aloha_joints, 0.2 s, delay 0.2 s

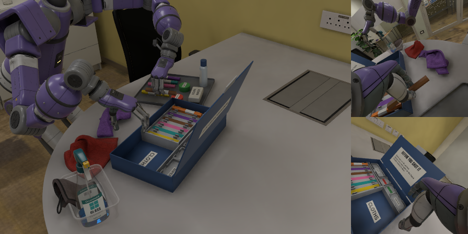R joints 53 42 9 110 53 -93 -4, 523 -346 213, 8 2 -100, 96 26 8, 72, tips 15 3 124, 21 90 126, 4 91 125, -13 91 121. L joints 117 41 -108 98 121 -47 -57, 455 58 105, -6 -2 -100, 11 99 -3, 12, tips 16 -32 125, 21 -59 126, 4 -59 125, -13 -57 122. Torso joints 398. Base. Camera 966 -1147 847, -28 78 -56, 95 32 -4
[2.039, 0.723, -1.887, 1.714, 2.116, -0.812, -0.990, 0.12, 0.016, -0.032, 0.125, 0.021, -0.059, 0.126, 0.004, -0.059, 0.125, -0.013, -0.057, 0.122, 0.916, 0.731, 0.164, 1.919, 0.916, -1.619, -0.077, 0.75, 0.015, 0.003, 0.124, 0.021, 0.090, 0.126, 0.004, 0.091, 0.125, -0.013, 0.091, 0.121, 0.398, 0.000, 0.000, 0.000]

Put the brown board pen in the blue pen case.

[1.980, 0.464, -1.803, 1.347, 2.203, -0.941, -1.122, 0.00, 0.015, -0.048, 0.120, 0.020, -0.049, 0.123, 0.004, -0.056, 0.124, -0.012, -0.053, 0.120, 0.913, 0.730, 0.165, 1.919, 0.916, -1.617, -0.078, 0.75, 0.015, 0.003, 0.124, 0.021, 0.090, 0.126, 0.004, 0.090, 0.125, -0.013, 0.091, 0.121, 0.398, 0.000, 0.000, 0.000]
